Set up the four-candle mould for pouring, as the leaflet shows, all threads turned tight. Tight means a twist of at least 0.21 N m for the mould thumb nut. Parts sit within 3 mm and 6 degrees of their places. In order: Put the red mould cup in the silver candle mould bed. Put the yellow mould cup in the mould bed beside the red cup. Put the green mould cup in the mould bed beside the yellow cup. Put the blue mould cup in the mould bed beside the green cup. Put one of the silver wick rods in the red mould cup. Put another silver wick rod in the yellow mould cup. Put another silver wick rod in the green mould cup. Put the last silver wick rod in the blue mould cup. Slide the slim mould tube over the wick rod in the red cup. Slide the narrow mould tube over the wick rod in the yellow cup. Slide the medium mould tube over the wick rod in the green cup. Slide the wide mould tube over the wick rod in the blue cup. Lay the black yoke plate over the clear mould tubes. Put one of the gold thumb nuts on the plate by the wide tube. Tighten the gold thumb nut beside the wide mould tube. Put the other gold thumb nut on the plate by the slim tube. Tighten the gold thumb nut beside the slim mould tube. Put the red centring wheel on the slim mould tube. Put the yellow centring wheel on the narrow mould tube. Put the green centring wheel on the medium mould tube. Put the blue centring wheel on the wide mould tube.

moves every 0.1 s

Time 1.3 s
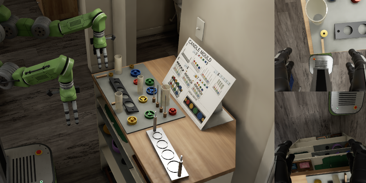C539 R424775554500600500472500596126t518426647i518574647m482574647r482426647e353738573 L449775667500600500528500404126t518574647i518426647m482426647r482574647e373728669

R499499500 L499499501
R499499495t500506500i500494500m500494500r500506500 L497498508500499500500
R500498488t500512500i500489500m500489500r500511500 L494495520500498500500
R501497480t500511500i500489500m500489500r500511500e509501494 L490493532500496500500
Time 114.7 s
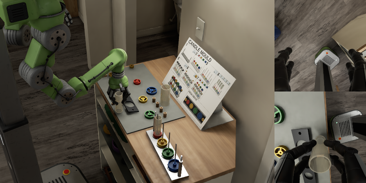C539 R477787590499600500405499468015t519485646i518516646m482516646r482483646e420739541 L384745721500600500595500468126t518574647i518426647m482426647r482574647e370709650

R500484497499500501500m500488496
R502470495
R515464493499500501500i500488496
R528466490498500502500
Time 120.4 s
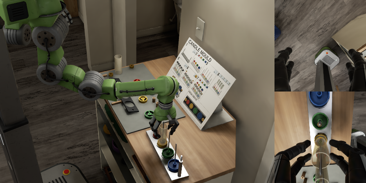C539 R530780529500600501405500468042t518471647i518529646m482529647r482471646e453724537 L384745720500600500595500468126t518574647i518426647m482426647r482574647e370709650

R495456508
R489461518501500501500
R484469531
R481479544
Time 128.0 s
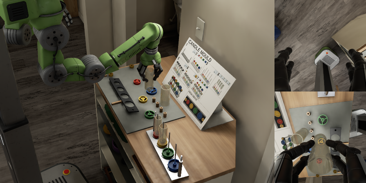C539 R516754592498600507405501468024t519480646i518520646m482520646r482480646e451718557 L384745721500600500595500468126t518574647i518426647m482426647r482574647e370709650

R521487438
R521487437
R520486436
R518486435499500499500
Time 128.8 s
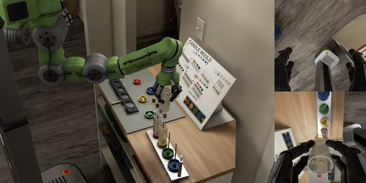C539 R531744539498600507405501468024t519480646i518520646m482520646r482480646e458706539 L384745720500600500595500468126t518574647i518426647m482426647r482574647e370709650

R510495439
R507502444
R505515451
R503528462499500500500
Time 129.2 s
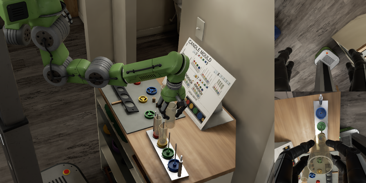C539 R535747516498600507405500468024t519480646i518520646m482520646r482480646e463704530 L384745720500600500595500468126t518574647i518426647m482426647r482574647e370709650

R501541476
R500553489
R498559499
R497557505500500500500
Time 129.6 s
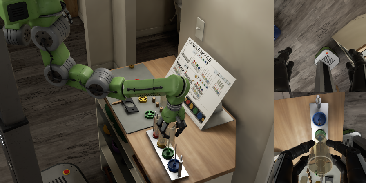C539 R535769512497600507405499468024t519480646i518520646m482520646r482480646e463715528 L384745720500600500595500468126t518574647i518426647m482426647r482574647e370709650

R497543507
R498521504
hold
hold
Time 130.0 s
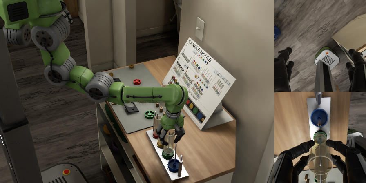C539 R535777513497600507405499468024t519480646i518520646m482520646r482480646e462721529 L384745720500600500595500468126t518574647i518426647m482426647r482574647e370709650

hold
hold
R499500501
R498500502
R498500502
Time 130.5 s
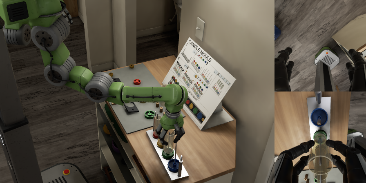C539 R534778514497600507405500468024t519480646i518520646m482520646r482480646e462721529 L384745720500600500595500468126t518574647i518426647m482426647r482574647e370709650

hold
hold
hold
R500506499
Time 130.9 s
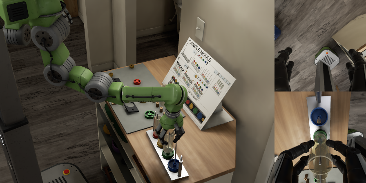C539 R534778514498600507405500468024t519480646i518520646m482520646r482480646e462721529 L384745720500600500595500468126t518574647i518426647m482426647r482574647e370709650

R500514499500500499500
R499517499
R499514499
R499507500
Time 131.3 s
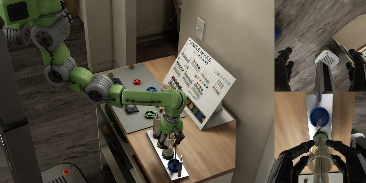C539 R535784514498600507405500468024t519480646i518520646m482520646r482480646e461724529 L384745720500600500595500468126t518574647i518426647m482426647r482574647e370709650

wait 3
Rt500503499i501495499m501494498r501506498
Rt499500500i500499500m500499500r500501500
Rt500499500i500501500m500501500r500499500
Rt500499500i500502500m500501500r500499500
Rt500498500i500502500m500502500r500498500
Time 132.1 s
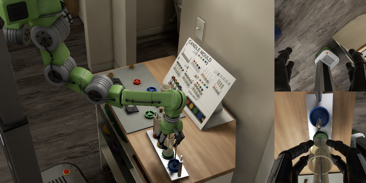C539 R535784514498600507405500468028t519478646i518522646m482522646r482478646e461724529 L384745720500600500595500468126t518574647i518426647m482426647r482574647e370709650

Rt500497500i500503500m500503500r500497500
Rt500490500i500510500m500510500r500490500
hold
Rr500494500
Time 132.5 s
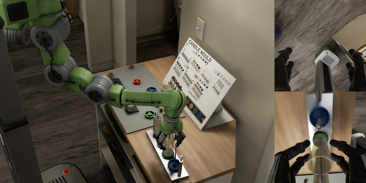C539 R535784514498600507405500468046t519469646i518531646m482531646r482469646e461724529 L384745720500600500595500468126t518574647i518426647m482426647r482574647e370709650

hold
R499490499
R498472498
R497458502500501500500
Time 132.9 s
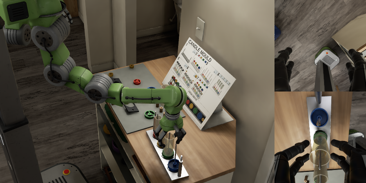C539 R534777513499600506405501468049t519468646i518533646m482532646r482468646e461722529 L384745720500600500595500468126t518574647i518426647m482426647r482574647e370709650

R498453508
R499457519499500501500
R500464531
R500473543499500501500t500500501i500500501
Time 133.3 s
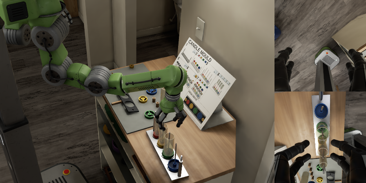C539 R534761523499600505405500468049t519468646i518533646m482532646r482468646e461716532 L384744720500600500595500468126t518574647i518426647m482426647r482574647e370709650

R501481552
R502488557499500500500
R501495559
R501500561500499500500
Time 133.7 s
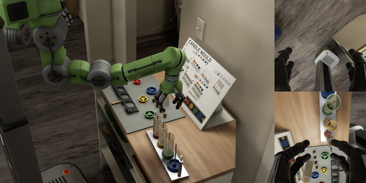C539 R535757547498600503405500469049t519468647i518533647m482532646r482468646e462714541 L384745720500600500595500468126t518574647i518426647m482426647r482574647e370709650

R501504561500499499500
R502507560499500499500
R501510559
R502511558500500499500
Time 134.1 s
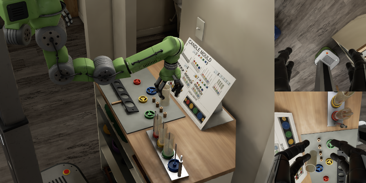C539 R536761573499600501405499468049t519468647i518533647m482532646r482468646e464716551 L384745720500600500595500468126t518574647i518426647m482426647r482574647e370709650

R501514556
R501515553500500499500
R501516550500500499500
R501516545500500499500
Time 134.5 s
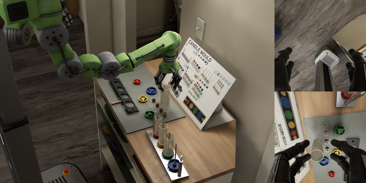C539 R537767595499600500405499468049t519468647i518533647m482532646r482468646e468717562 L384745721500600500595500468126t518574647i518426647m482426647r482574647e370709650

R501516538
R500512525
R500506511
hold
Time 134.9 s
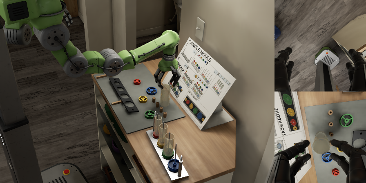C539 R537772605500600500405499468049t519468647i518533647m482532646r482468646e470717568 L384745721500600500595500468126t518574647i518426647m482426647r482574647e370709650

hold
hold
hold
hold
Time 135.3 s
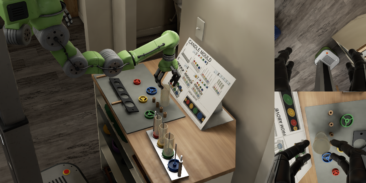C539 R537772605500600500405500468049t519468647i518533647m482532646r482468646e470717568 L384745720500600500595500468126t518574647i518426647m482426647r482574647e370709650

R500499498
R500499497
hold
hold
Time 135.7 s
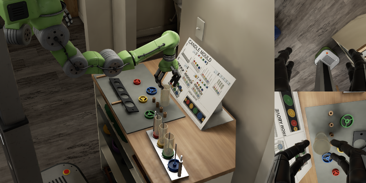C539 R538771604500600500405500468049t519468647i518533647m482532646r482468646e470717568 L384745721500600500595500468126t518574647i518426647m482426647r482574647e370709650

hold
R497512500
R495524501499499499500
R495528500
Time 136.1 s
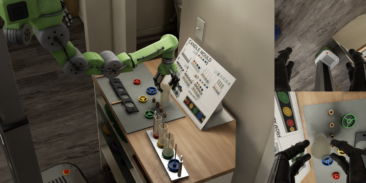C539 R537778605500600499406500467049t519468647i518533647m482532646r482468646e469719568 L384745721500600500595500468126t518574647i518426647m482426647r482574647e370709650

R497524500
R499521499
R499518498
R499510498
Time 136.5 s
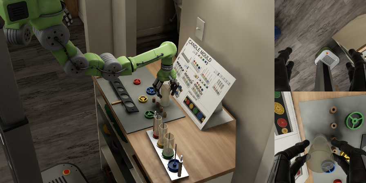C539 R536787604500600499405500467049t519468647i518533647m482532646r482468646e468722568 L384745721500600500595500468126t518574647i518426647m482426647r482574647e370709650

hold
hold
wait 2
Rt500504500i500497500m500498501r500502501
Rt500509500i500491500m500492501r500508501
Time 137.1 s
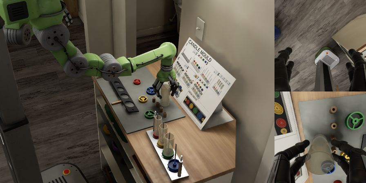C539 R536787604501600499405501467047t519469647i518532647m482532646r482468646e468723567 L384745721500600500595500468126t518574647i518426647m482426647r482574647e370709650

Rt500512500i500487500m500488500r500512500
Rt500506500i500494500m500489500r500506500
Rt500502499i500498499m500498499r500502499
R499500499t500505498i500493498m500493498r500507498
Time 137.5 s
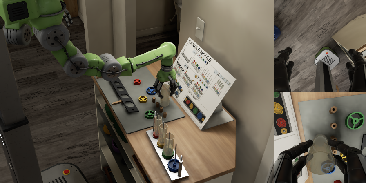C539 R536787604501600499405501467033t519476647i518525647m482526647r482474647e468723567 L384745721500600500595500468126t518574647i518426647m482426647r482574647e370709650

Rt500509497i500488496m500488496r500513496
Rt500511496i500485495m500485495r500515495
R500497499
R500484497501500500500r500514496
R501470493t499509497
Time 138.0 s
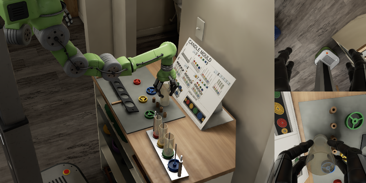C539 R536785604501600500406501467030t519478646i518524646m482525647r482476646e468722567 L384745721500600500595500468126t518574647i518426647m482426647r482574647e370709650

R502463479
R503463464
R504466450
R504469443
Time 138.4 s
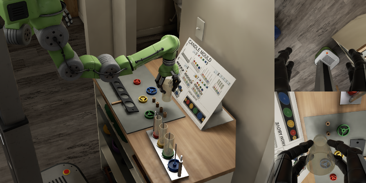C539 R538770591502600501406502467030t519478646i518524646m482525646r482476646e467720561 L384745721500600499595500468126t518574647i518426647m482426647r482574647e370709650

R503472438
R503473436
R503474434
R503475434
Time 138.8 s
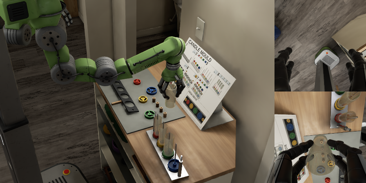C539 R540758565501600501406502467030t519478646i518524646m482525646r482476646e466716550 L384745720500600500595500468126t518574647i518426647m482426647r482574647e370709650

R503476434
R503476433
R503476432499501501500
R502477433
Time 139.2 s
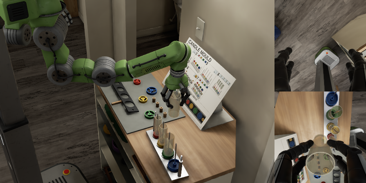C539 R541749538501600501405501468030t519478646i518524646m482525646r482476646e467709539 L384745720500600500595500468126t518574647i518426647m482426647r482574647e370709650

R501481434
R500486435
R499495439e505484476 Le500501501
R498506445499500500500
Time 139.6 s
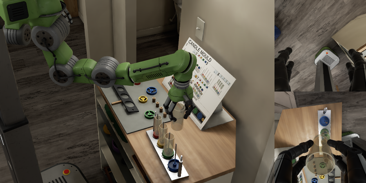C539 R542743511500600501405500468030t519478646i518524646m482525646r482476646e470702528 L384744720500600500595500468126t518574647i518426647m482426647r482574647e370709650

R498520456
R497535467499500500500
R497548481
R497558493
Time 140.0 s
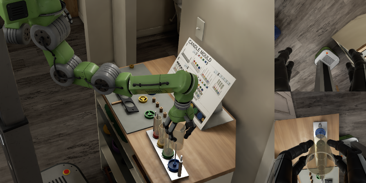C539 R541757496499600500405499468030t519478646i518524646m482525646r482476646e470707522 L384744720500600500595500468126t518574647i518426647m482426647r482574647e370710650

R498559502
R498552506500500499500
R498531506
R498511503
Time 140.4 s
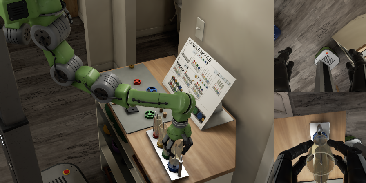C539 R541777496499600501405499468030t519478646i518524646m482525646r482476646e469716522 L384745720500600500595500468126t518574647i518426647m482426647r482574647e370710650

hold
R498500501
hold
hold
